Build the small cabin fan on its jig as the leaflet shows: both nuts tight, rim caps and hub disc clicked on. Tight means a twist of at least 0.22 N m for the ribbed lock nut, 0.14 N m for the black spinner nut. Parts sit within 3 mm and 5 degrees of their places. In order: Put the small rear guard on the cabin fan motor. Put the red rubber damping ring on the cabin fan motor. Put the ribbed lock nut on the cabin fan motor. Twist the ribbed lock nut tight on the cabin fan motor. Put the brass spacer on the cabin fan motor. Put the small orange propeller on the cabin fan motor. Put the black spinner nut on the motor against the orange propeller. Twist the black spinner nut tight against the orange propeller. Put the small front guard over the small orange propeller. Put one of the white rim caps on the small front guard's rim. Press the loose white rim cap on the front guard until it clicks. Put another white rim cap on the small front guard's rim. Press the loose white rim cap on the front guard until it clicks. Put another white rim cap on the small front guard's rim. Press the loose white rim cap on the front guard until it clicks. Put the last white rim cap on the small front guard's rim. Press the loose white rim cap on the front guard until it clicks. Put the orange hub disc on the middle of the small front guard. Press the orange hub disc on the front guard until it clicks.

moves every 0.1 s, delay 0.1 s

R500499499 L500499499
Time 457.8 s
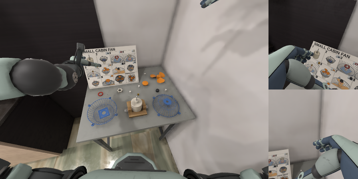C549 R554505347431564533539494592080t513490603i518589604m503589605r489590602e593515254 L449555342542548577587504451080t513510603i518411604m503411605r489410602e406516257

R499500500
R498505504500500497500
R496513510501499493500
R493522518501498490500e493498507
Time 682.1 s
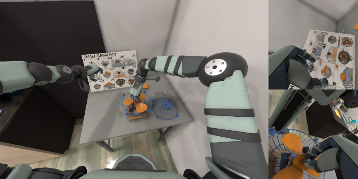C549 R504609328500600499444500417000t513531605i520543606m505544606r492534556e555534296 L447585353500591541447535423030t513491604i513431605m505463562r492466556e403519259

R501499498500524500500t500506497i499496498m500499498r500500498
R501499498500528500500t500508497i499495498m500498498
R501499498500529500500t501508498i500497499r500500498
R500500499501528500500t501508498m500497499r500500498e526500495
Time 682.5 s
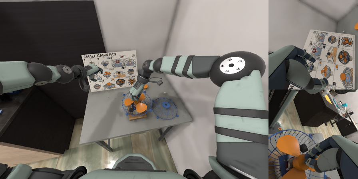C549 R504609328501600499422500437000t512534603i519541605m505542604r492534554e563533294 L447585353500591541447535423030t513491604i513431605m505463562r492466556e403519258

R500500499501528500500t501508497i499496498
R501500499500528500500t501508497m499497499
R501500499500528500500t501509497m499496499r500500499
R501500499500528500500t501504499i499496499m499498500
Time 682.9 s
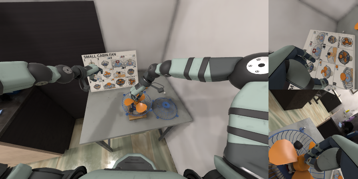C549 R503609328500600500403500474000t513535603i520541605m505542604r492534552e573532291 L447585353500591541447535423030t513491604i513431605m505463562r492466556e403519259

R501500500500529500500t501505499m500498499
R501500500500529500500t501505498
R500499499500528500500t501506498i498495498m500497498
R500499499500528500500t501508497i498494498m500496498
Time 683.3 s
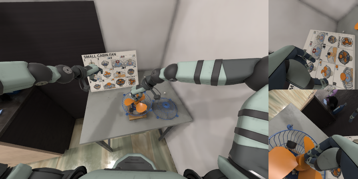C549 R503609328500600499401500516000t513535604i520540605m505542605r492534551e579530287 L447585353500591541447535423030t513491604i513431605m505463562r492466556e403519259

R501500499500528500500t501509497
R501500499500528500500t502510496i498494497m500495497r500501499
R501500498500528499500t502511496m499494497r500501498e490492497
R501500498500528499500t502512495i497494497
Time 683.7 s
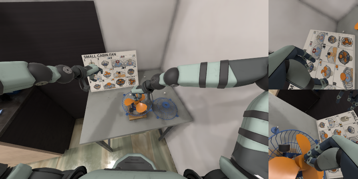C549 R503609328500600499416500554000t512536603i520539604m506543605r492534551e578526285 L447585353500591541447535423030t513491604i513431605m505463562r492466556e403519259

R501500498500529500500
R501500498500529500500t503513494i498494497m500492496r500500499
R501500498500528499500t504514494i498494497
R501500498500528499500t504515493i498494497m499491495
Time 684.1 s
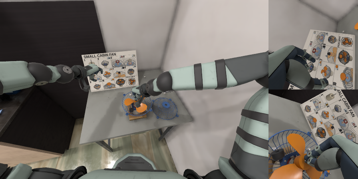C549 R503608328499600500446500584000t511537603i519537604m505543605r492535549e570522283 L447585353500591541447535423030t513491604i513431605m505463562r492466556e403519259

R500500497499529500500t504515493
R501500497499529500500t504516492i497493496m498490494
R500500498500523499500m500489494
R500500499500512499500t504516492i497494497r500501499
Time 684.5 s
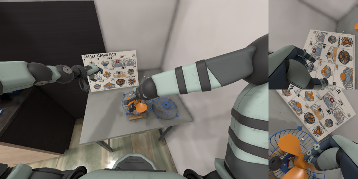C549 R504608328499600500484500599000t512539602i520537604m504542605r492535549e556517281 L447585353500591541447535423030t513491604i513431605m505463562r492466556e403519259

Rt504517492i498493497m500489494
Rt505518491i498492496
Rt505517491i497491495m502490494r500500499
Rt504516490m501491494
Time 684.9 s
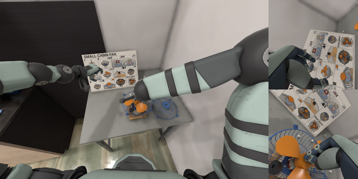C549 R504609328500600500495500600000t512543601i520538604m503539603r492536548e552517281 L447585353500591541447535423030t513491604i513431605m505463562r492466556e403519259

Rt504516491
Rt502507496i498497498m501496497r500500501
Rt500489502i500510501m501511501r500499504
Rt499478504i500519502m501519502
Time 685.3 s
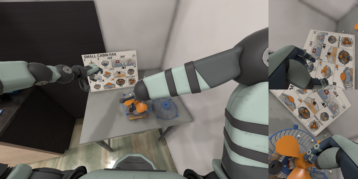C549 R504609328500600500495500600000t514544600i521539604m505539603r492536548e552517281 L447585353500591541447535423030t513491604i513431605m505463562r492466556e403519259

Rt499476505i500518502m501517502r500498506
Rt499475505i500515501m500514502r500499505
Ri499508500m500508501
hold
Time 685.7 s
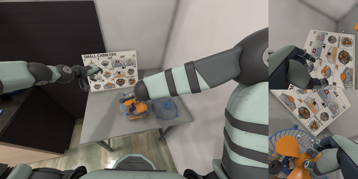C549 R504609328500600500495500600021t513523604i521556606m506557605r492534554e552517281 L447585353500591541447535423030t513491604i513431605m505463562r492466556e403519259

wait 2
Ri500501500
hold
R501499499500499500500
R501499499500490500500
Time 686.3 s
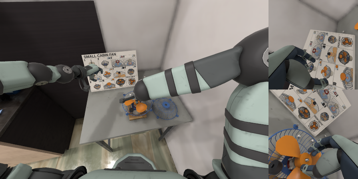C549 R504609328500600500495500600031t513518604i520561605m506561605r492534555e552517281 L447585353500591541447535423030t513491604i513431605m505463562r492466556e403519259

R501499499500478501500
R501500498500463501500e547513508
R502500498500452501500
R502500499500446501500
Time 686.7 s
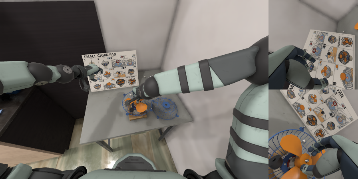C549 R503608328500600499465501594031t513518604i520561605m506561605r492534555e563519282 L447585353501591541447535423030t513491604i513431605m505463562r492466556e403519259

R501499499500443501500
R500499499500442501500
R500499499500442501500
R501499499500442501500
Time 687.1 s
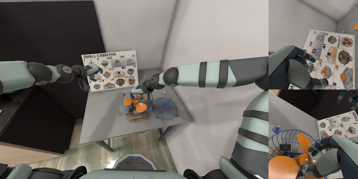C549 R503609328500600499408501539031t513518604i520561605m506561605r492534555e578528286 L446585353500591541447535423030t513491604i513431605m505463562r492466556e402519259

R501499498501442501500
R501500498500443501500
R501500498500444500500
R501499498500452500500
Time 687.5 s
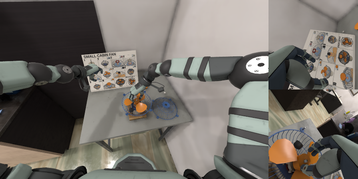C549 R504609328500600500414500448031t513518604i520561605m506561605r492534555e564533294 L447585353500591541447535423030t513491604i513431605m505463562r492466556e403519259

R501499498500464500500
R502500498500479500500
hold
hold
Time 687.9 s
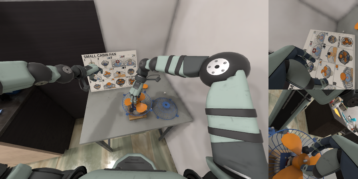C549 R504609328500600500445500417031t513518604i520561605m506561605r492534555e555534295 L447585353501591541447535423030t513491604i513431605m505463562r492466556e403519258

R501499499
Rt500501500i500499500m500499500
Rt500505500i500495500m500495500
hold
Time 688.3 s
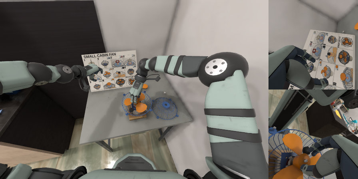C549 R504609328500600500445500416031t513518604i520561605m506561605r492534555e554534296 L447585353500591541447535423030t513491604i513431605m505463562r492466556e403519258

Rt500505500i500495500m500495500
R501500498500501500500t500504500i500495500m500494500
Rt500504500i500495500m500495500
R501499499t500504500i500495500m500494500
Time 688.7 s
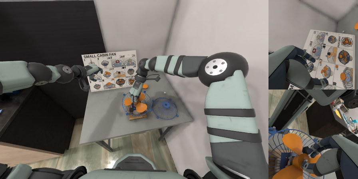C549 R504609328500600500445500417019t513523604i520555605m506555606r492534555e555534296 L447585353500591541447535423030t513491604i513432605m505463562r492466556e403519258

Rt500504500i500495500m500494500
Rt500504500i500494500m500494500
Rt500504500i500494500m500494500
Rt500504500i500494500m500494500
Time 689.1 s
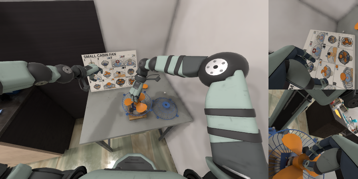C549 R504609328500600500445500417008t513528604i520549606m506548606r492534555e555534296 L447585353500591541447535423030t513491604i513431605m505463562r492466556e403519258

R501500499500501500500t500505500i500495500
R501499499500509500500t500505500
R501499499500519500500t500505500
R501499498500526500500t500505498i499496498m499496498
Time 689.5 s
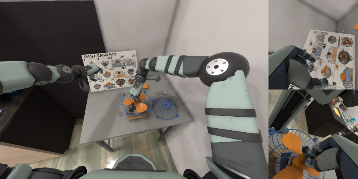C549 R504609328501600500440500420000t513532605i520543606m506542606r492534555e556534295 L447585353501591541447535423030t513491604i513431605m505463562r492466556e403519258

R501500498500528500500t500508497i499495498r500500498e528500496
R501500498500528500500t501509496
R500500499500529500500t501511496i498494498m499493497r500500497
R500499499500529500500t501511496
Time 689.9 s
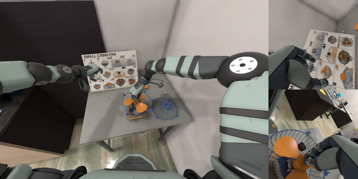C549 R504609328501600500414500449000t513535604i520541605m505541605r492534554e567533293 L447585353500591541447535423030t513491604i513431605m505463562r492466556e403519259

R501499499500528500500t501511496m500495497r500500498
R501499499500528500500t502512496r500501498
R500500499500528500500t502513494i498494497m500495496
R500500498500528500500t502514494r500501498
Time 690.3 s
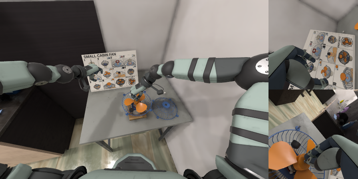C549 R503608328500600499401500489000t512536604i519540605m505540605r492534551e576531290 L447585353500591541447535423030t513491604i513432605m505463562r492466556e403519258

R501499498501528500500t502515494i498493497e510498494
R501499499501528500500t502512495i498492497m500492497
R500500499500528500500i499493497m501495497
R500500499500528500500t502512495i498492497
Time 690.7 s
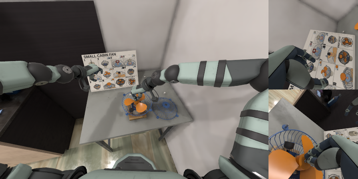C549 R503608328500600500406500535000t512538603i520541605m504539605r492535550e580529286 L447585353500591541447535423030t513491604i513431605m505463562r492466556e403519259

R500500499500529500500t502513494i498493497m500495496
R500499499500529499500t502514494
R500499499500528499500t502516493i497493497m499494497
R500500499500528500500t501513494i498494497m499495497r500501498
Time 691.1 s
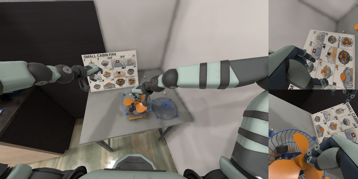C549 R503608328500600500425500566000t513537603i520540605m506539604r492535549e576525284 L447585353500591541447535423030t513491604i513431605m505463562r492466556e403519259

R500500499500529500500t502516493i497493497m498494497
R500500499500529500500t501514494i498494497m498496497
R500499499500529500500t501510496i499495498m499497498
R501499499500529500500t503512495i499494497m501496497e467494499
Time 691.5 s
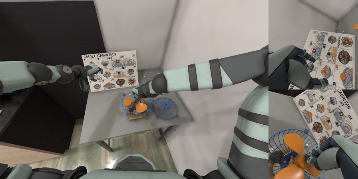C549 R503608328500600500458500591000t512538603i518540605m503538604r492536548e565520283 L447585353500591541447535423030t513491604i513431605m505463562r492466556e403519259

R501499499500528500500t503515494i498493497m501494497r500500499
R501500499500519500500t503517492i497492496m500493496
Rt503520490i497491495m499492495
R501500499500502500500t502516493i498493497m498495497r500500501
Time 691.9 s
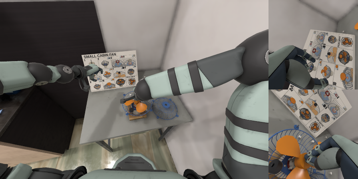C549 R504608328500600500493500600000t513537604i519540605m506538604r492536547e553518282 L447585353500591541447535423030t513491604i513431605m505463562r492466556e403519259

Rt504523488i497490495m499492495r500500501
Rt504520490i497494497m500493496
Rt505522488i498493497m501492495
Rt502515492i499496497m500496496r500499501
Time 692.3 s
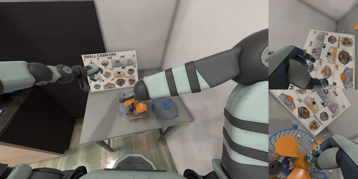C549 R503608328500600500495500600000t513539603i519539604m505538604r492536548e552518282 L447585353500591541447535423030t513491604i513431605m505463562r492466556e403519259

Rt500497499i501507500m500510501r500499504
Rt500481502i502520502m501518502r500500505
Rt500478502i500519500m501521502r500499505
Rt499480503i500512500m500517502r500499504
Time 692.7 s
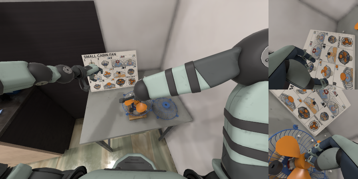C549 R503608329500600500495500600000t513538602i520546606m505544603r492535551e552518282 L447585353500591541447535423030t513491604i513432605m505463562r492466556e403519259

Ri499507499
Rr500499502
Rt500498500
hold
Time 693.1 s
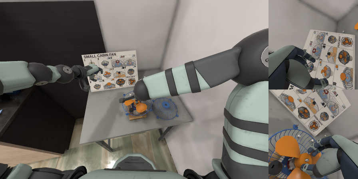C549 R503609328500600500495500600030t512518605i520560605m505561605r492534555e552518282 L447585353500591541447535423030t513491604i513431605m505463562r492466556e403519259

hold
hold
R501499499500499500500
R501499499500490500500
R501499499500479500500
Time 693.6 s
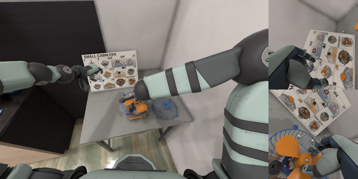C549 R503608328500600500493500600031t513517605i520561605m505561605r492534556e553518282 L447585353500591541447535423030t513491604i513431605m505463562r492466556e403519259

R502500498500465501500
R502499499500453501500
R502499499500446501500
R501499499500443501500e541527509
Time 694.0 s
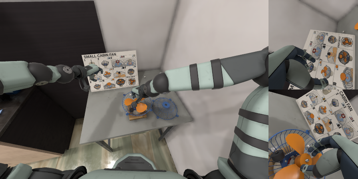C549 R503609328501600499434501575031t513517605i520561605m505561605r492534556e573524284 L447585353500591541447535423030t513491604i513431605m505463562r492466556e403519259

R501499499500442501500
R501499499500442501500
R500499499500442501500
R500500498500442501500
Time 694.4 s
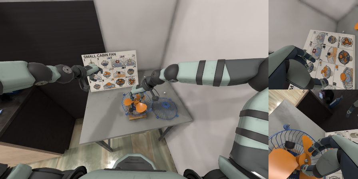C549 R503608328501600499401501511031t513517605i520561605m505561605r492534556e579530287 L446585353500591541447535423030t513491604i513431605m505463562r492466556e402519259

R501500498500443501500
R501499498500443501500
R501499498500451500500
R501500498500463500500
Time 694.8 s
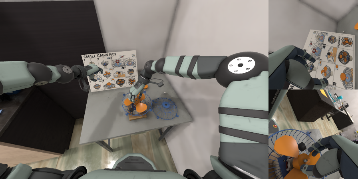C549 R504608328500600500425500434031t513517605i520561605m505561605r492534556e565533294 L447585353500591541447535423030t513491604i513431605m505463562r492466556e403519258

R502500498500478500500
R502499498500491500500
R502499499
hold
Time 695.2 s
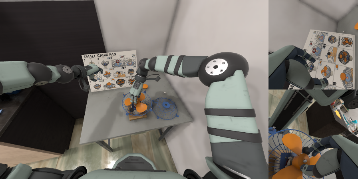C549 R504608328500600500446500416031t513517605i520561605m505561605r492534556e555534296 L447585353500591541447535423030t513491604i513431605m505463562r492466556e403519258

Rt500502500m500499500
Rt500505500i500497500m500496500
Rt500506500i500496500m500495500
R501500498500501500500t500505500i500496500m500495500
Rt500505500i500496500m500495500
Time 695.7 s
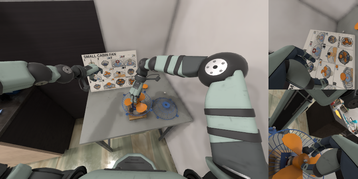C549 R504608328500600500445500416025t513521605i520559605m505558605r492534556e555534296 L447585353500591541447535423030t513491604i513431605m505463562r492466556e403519258

R501499499t500504500i500496500m500495500
Rt500505500i500496500m500495500
Rt500505500i500496500m500495500
Rt500505500i500496500m500495500
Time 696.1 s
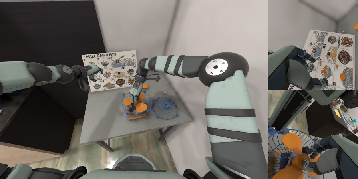C549 R504608328500600500445500417014t513526605i520554605m505552605r492534556e555534296 L447585353500591541447535423030t513491604i513432605m505463562r492466556e403519259

Rt500505500i500496500m500495500
Rt500505500i500496500m500495500
Rt500505500i500495500m500495500
R501499499500502500500t500501500i500495500m500495500
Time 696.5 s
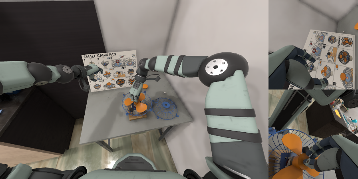C549 R504608328500600500445500417003t513532605i520550605m505546605r492534556e555534296 L447585353500591541447535423030t513491604i513431605m505463562r492466556e403519258

R501499499500511500500i500495500
R501500498500521500500t500501499i500496500m500499499
R501500498500527500500t500510497i499498499m500497498r500500499
R501499499500529500500t502520493i498494497m500493496r500500498
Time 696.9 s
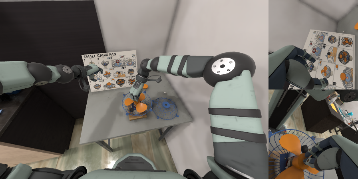C549 R504608328501600500433500426000t513533605i520544606m505542605r492534556e559533295 L447585353501591541447535423030t513491604i513431605m505463562r492466556e403519258

R501499499500528500500t503527487i497490494m499489493r500500497e528501495
R500500499500528500500t503525487
R500500499500528500500t502520490i499492496m498491495r500500498
R500500499501528500500i499491496r500500498
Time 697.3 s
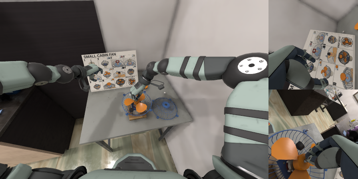C549 R504608328501600499408500460000t513539603i518544605m505540604r492534553e570533293 L447585353500591541447535423030t513491604i513431605m505463562r492466556e403519259

R500500499501529500500t502520490i499490496m499491495r500500498
R500500499500528500500t502521489r500500498
R500500499500528500500t502522488i497489495m498490494r500500498
R501499499500528500500t503520489m500492495r500501498
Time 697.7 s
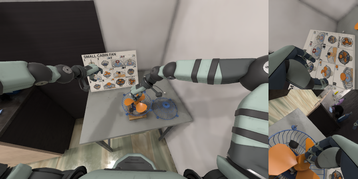C549 R503609328500600499400500501000t513542602i521544605m504538603r492534551e578531289 L447585353500591541447535423030t513491604i513431605m505463562r492466556e403519259

R500499499500528500500t503515491r500501498
R500499499500528500500e501495496
R500499499500529500500r500501499
R500499499501529500500r500501499
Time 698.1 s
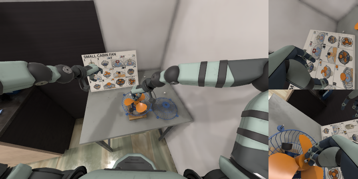C549 R503609328500600499411501546000t513549599i520542604m504534600r492535548e579528286 L447585353500591541447535423030t513491604i513431605m505463562r492466556e403519259

R500499499501528499500
R500500499500528499500r500501499
R500500499500528500500
R501499499500529500500
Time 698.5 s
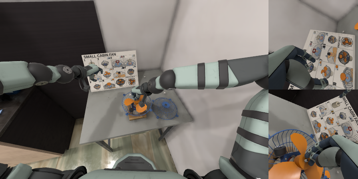C549 R503609328500600500438501578000t513549599i520542604m504534600r492536547e572523284 L447585353500591541447535423030t513491604i513431605m505463562r492466556e403519259

R501499499500529500500
R500500499500529500500e468493499
R500500499500529500500
R501500499500527500500
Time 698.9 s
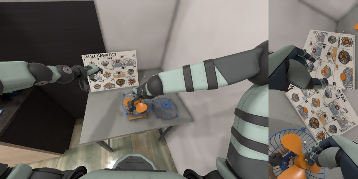C549 R503608328500600500470500595000t513549599i520542604m504534600r492536547e562519283 L447585353500591541447535423030t513491604i513431605m505463562r492466556e403519259

R501499499500517500500
hold
hold
hold
